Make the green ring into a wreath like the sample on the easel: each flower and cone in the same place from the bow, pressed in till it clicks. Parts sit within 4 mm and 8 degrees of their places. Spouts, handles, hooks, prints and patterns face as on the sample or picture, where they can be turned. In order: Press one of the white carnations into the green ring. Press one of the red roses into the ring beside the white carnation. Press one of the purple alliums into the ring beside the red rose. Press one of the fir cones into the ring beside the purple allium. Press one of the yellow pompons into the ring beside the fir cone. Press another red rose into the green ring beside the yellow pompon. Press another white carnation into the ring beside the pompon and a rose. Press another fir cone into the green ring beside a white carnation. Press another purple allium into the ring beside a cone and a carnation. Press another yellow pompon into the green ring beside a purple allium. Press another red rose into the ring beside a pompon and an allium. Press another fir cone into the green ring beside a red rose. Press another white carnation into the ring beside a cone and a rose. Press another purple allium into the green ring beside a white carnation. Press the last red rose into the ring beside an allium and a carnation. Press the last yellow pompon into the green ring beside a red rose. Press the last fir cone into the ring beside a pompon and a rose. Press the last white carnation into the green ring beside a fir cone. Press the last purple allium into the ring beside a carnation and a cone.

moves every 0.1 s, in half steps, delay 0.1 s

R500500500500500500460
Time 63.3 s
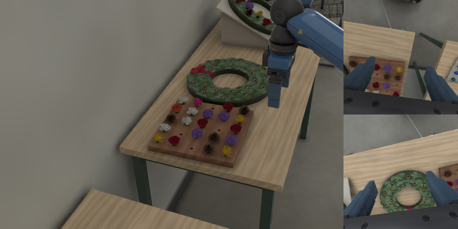C535 R602654576500600500456500410094e662618529 L561655478500600500457500410094e619620429

R501492487502498506460 L508492490503500505500
R505480468506496513460 L519478475506500513500
R508468448510494522460 L532466458510500522500
R512458433513492530471 L540456446513500530500
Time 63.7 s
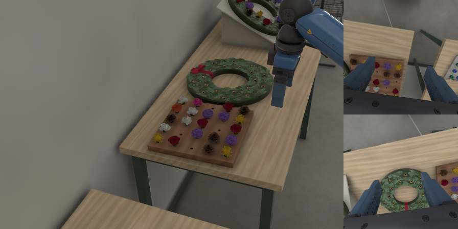C535 R602652572493600503458500409068e664620526 L563652475494600503457500410094e623622426

R512458433513492530500 L541456447513500530500
R509466446510492525500 L534464457511500524500
R502480467505494514500 L519478475507500514500
R498494489501498504500 L504492492
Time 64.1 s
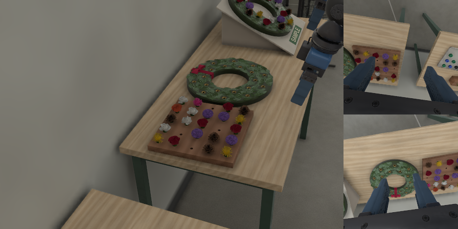C535 R604643559473596511464500407047e677626515 L571644464474596513456500410094e638627414

hold
hold
hold
hold
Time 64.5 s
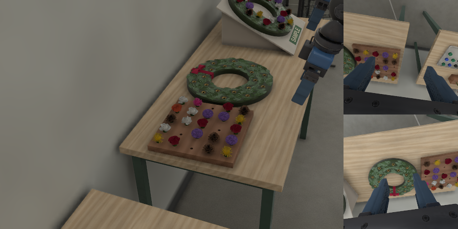C535 R603643559473596510464500407047e678626514 L571643465473595513457500410094e640628412

hold
R503498498 L502498496
R503500498 L503500498
hold
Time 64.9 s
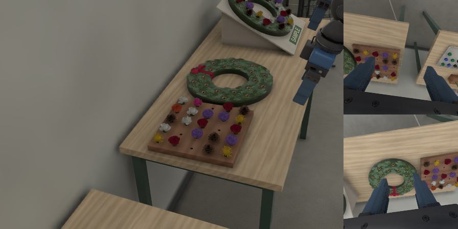C535 R604643558472596511464500407047e678626514 L572643464473595513457500410094e640628412

L500500500
hold
R500498500
B503499507
B508496519
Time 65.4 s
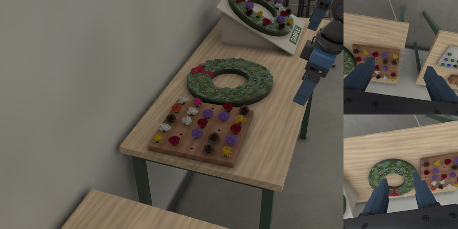C535 R604643558473596510464500407047e678626513 L572643464473595513457500410094e640628412

B514494534
L495502503 B519492546
B524490557
B527488565
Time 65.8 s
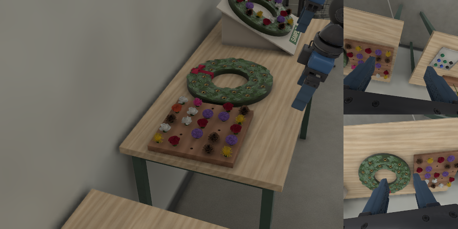C535 R591643554471595508473500404047e668626516 L567643457472595511465500406094e640628412

B529488570
B529488572
B529489570
B527489566
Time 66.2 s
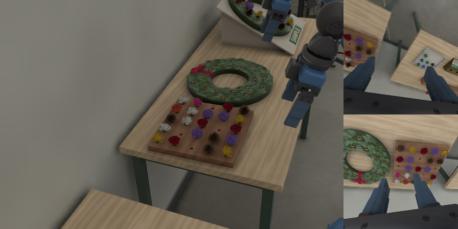C535 R560643541471596502494500400047e644626520 L557643441471595504486500401094e638628412

B523490558
B519492549
B515494536
B509496522
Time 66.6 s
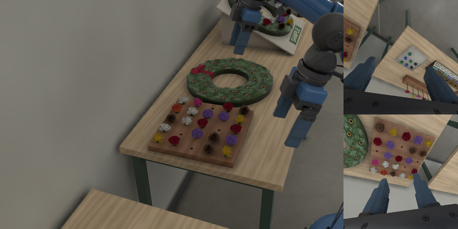C535 R536643524471596496512500401047e623626519 L552643426470596499504500400094e637628412

hold
hold
hold
hold
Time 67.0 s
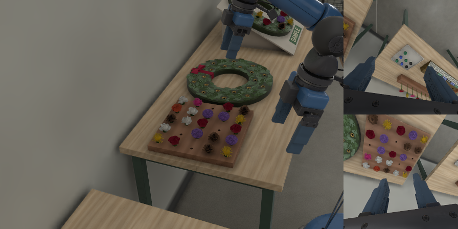C535 R532643520471596495516500401047e619626518 L551643422470596498508500400094e637628411

hold
hold
R498502500 L498502500
R500506500e500506500 L500506500e500506500
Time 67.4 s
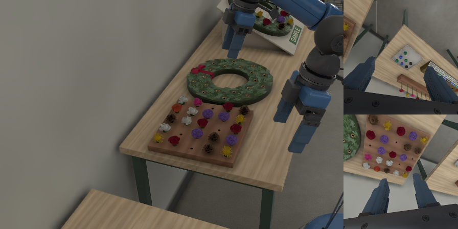C535 R533643520471596495516500401047e619626518 L552643422470595498508500400094e637628411

R502516500e500518500 L502516500e500518500
R502528500e500530500 L502528500e500530500
R502538500e500538500 L502538500e502538500
R500548500e504542500 L500548500e504542500
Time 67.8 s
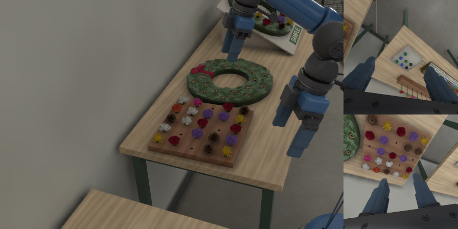C535 R533647520471596495516500401047e619630518 L552647422470595498508500400094e637631411

R498550500e504542500 L498550500e504542500
R498544500e502540500 L500544500e502540500
R500538500e500540500 L502540500e500540500
R502538500e500540500 L502540500e500540500
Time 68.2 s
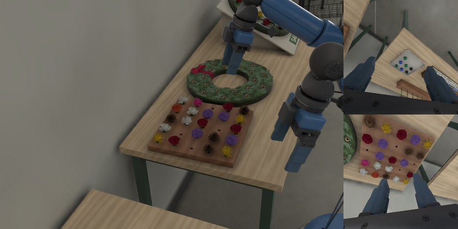C535 R532658520471596495516500401047e620639518 L551658422470595498508500400094e638640411

R502536500e498540500 L500538500e498540500
R500538500e500540500 L500538500e498540500
R498540500e500540500 L500540500e500540500
R500542500e500540500 L500540500e500540500
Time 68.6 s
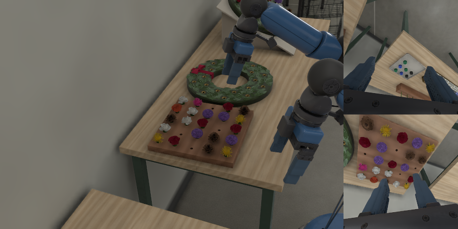C535 R533666520471596495516500401047e620648518 L552666422470595498508500400094e638649411

R500540500e500540500 L500540500e500540500
R500538500e500540500 L500538500e500540500
R500536500e498540500 L502538500e500540500
R502538500e500540500 L500538500e498540500
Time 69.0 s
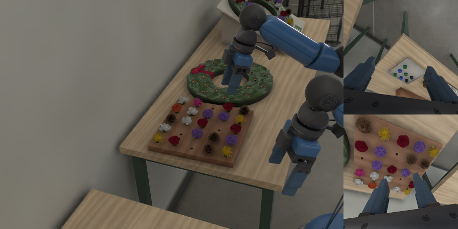C535 R532675520471596495516500401047e620657518 L551675422470595498508500400094e638658411

R500540500e500540500 L500538500e500540500
R500538500e500540500 L500538500e500540500
R500534500e498540500 L502536500e498540500
R500528500e494540500 L500528500e494540500
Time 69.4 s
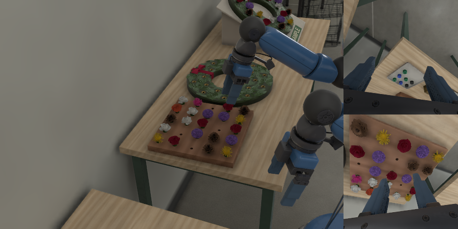C535 R533684520471596495516500401047e620665518 L552684422470595498508500400094e638667411

R500518500e494528500 L500516500e494528500
hold
hold
R502500500
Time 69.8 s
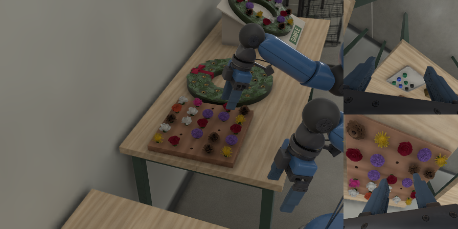C535 R532688520471596495516500401047e619671518 L552688422470595498508500400094e637673411

hold
hold
E496500
E476501
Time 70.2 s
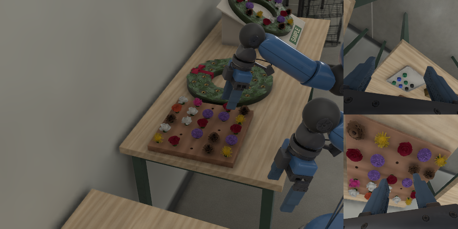C535 R533688520471596495516500401047e619671518 L552688422470595498508500400094e637673411

E446502
E417504
E405504
E414504
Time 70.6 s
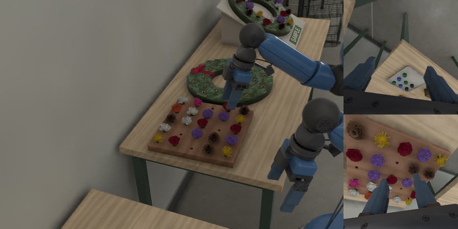C535 R533688520471596495516500401047e619671518 L552688422470595498508500400094e637673411

E442503
hold
hold
hold
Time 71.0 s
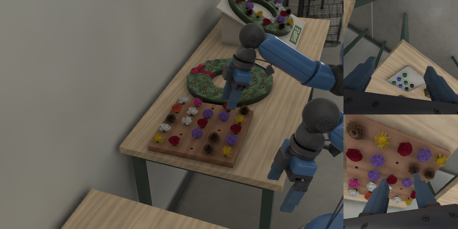C535 R533688520471596495516500401047e619671518 L552688422470595498508500400094e637673411

hold
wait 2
R483506521500506500500
R463512543501514502500
R448516563499520503500
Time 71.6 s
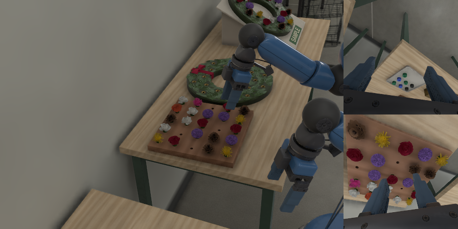C535 R531689522471596496514500401047e618671519 L552688422470595498508500400094e637673411

R436520575499522503500
R432522582499524503500
R432522582500526504500
R434520581502526503500
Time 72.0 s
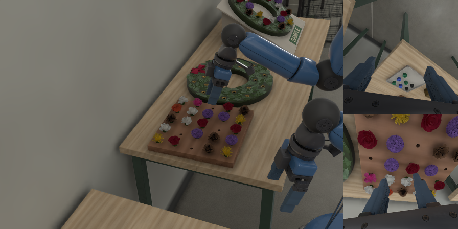C535 R518693537469595500498499400047e609668523 L552688422470595498508500400094e637673411

R432520580502524503500
R431522581502524503500
R436524577502524503500
R448526563502520503500
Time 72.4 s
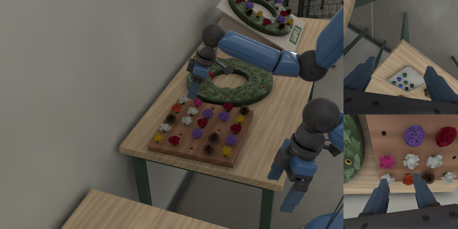C535 R503698555468595507479500402047e596662529 L552688422470595498508500400094e637673411

R464524544501514502500
R483514521
R496504505501502502500
hold
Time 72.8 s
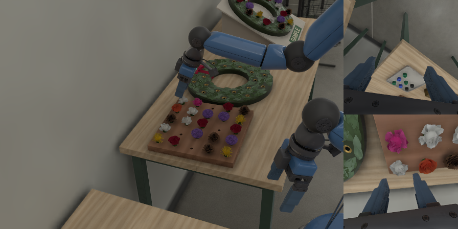C535 R495703565468594511469500405047e589657534 L552688422470595498508500400094e637673411

hold
hold
hold
R498500501
R496500500
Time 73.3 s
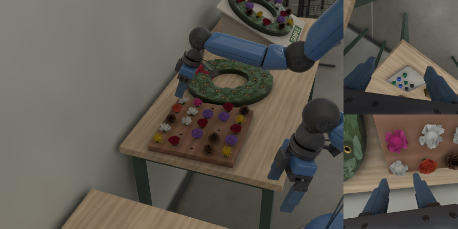C535 R495703565468594511468501405047e589657533 L552688422470595498508500400094e637673411

hold
hold
hold
R503526501498500501500
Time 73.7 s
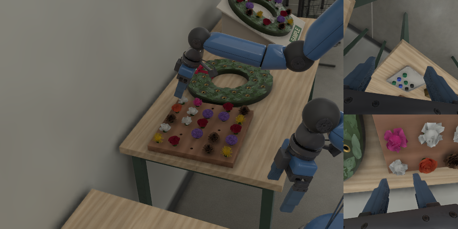C535 R494703565468594511469501405047e589656534 L552688422470595498508500400094e637673411

R504550500
R504548500
R502534499
R502518499
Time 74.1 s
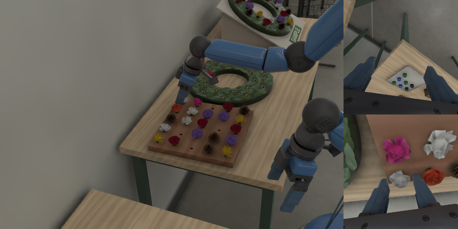C535 R495712565467594510469500405047e590657534 L552688422470595498508500400094e637673411

hold
hold
R500500500500500500478
hold
hold
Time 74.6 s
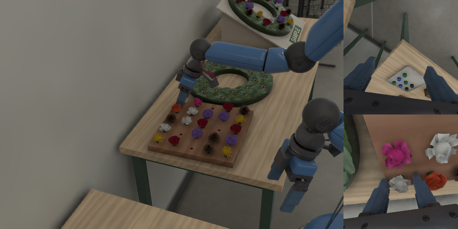C535 R495713565467594511469500405047e590657533 L552688422470595498508500400094e637673411

R500498500
hold
hold
R500484500
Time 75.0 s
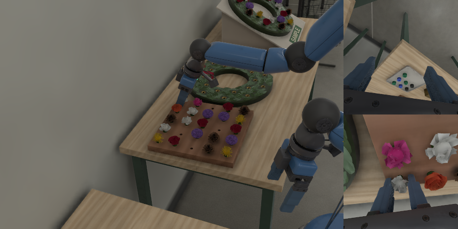C535 R495713565467594511469500405028e590657533 L552688422470595498508500400094e637673411

R501458502
R509438518500502500500
R525432546500506500500
R538448573500508500500
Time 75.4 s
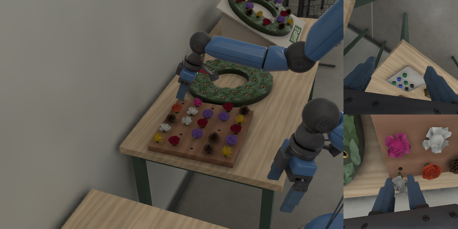C535 R496705567467594511468500405026e590657534 L552688422470595498508500400094e637673411

R547474591500510500500
R550492599500510500500
R550498599500510500500
R550500599500510500500
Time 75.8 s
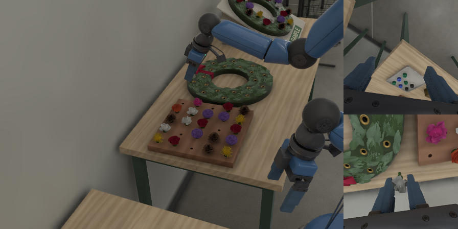C535 R505698585468594513461500408027e594658541 L552688422470595498508500400094e637673411

R550502599502510499500
R544508586502510499500
R532516565500508500500
R521518539
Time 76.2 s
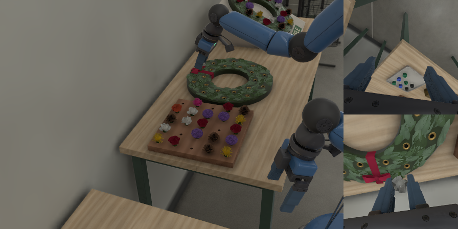C535 R516699606469594515455500411027e597656549 L552688422470595498508500400094e637673411

R508508516
hold
hold
R502500499
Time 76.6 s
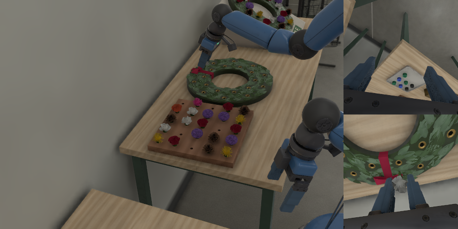C535 R518701611469594516453499412027e597656551 L552688422470595498508500400094e637673411

hold
hold
hold
R502500499
hold
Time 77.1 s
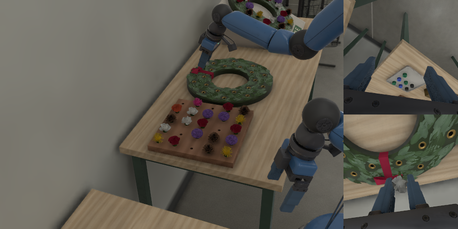C535 R518702611469594516453500412027e598656551 L552688422470595498508500400094e637673411

hold
hold
R501520502
R499542503502500499490
R498544501502500499490
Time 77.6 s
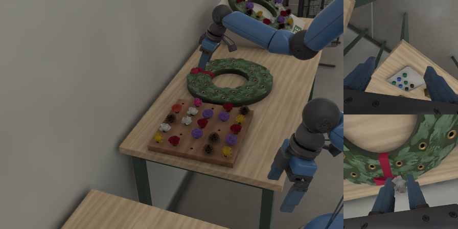C535 R519703611469594516453500412027e598656551 L552688422470595498508500400094e637673411

R499534498500500500490
R500524500
R500514500
R503510501500500500490
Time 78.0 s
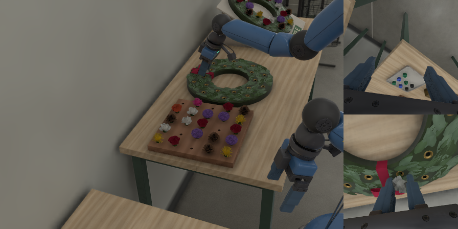C535 R518711611470594516453500412023e598656551 L552688422470595498508500400094e637673411

R502508499500500500490
R502508499500500500490
R503508501
R503518501
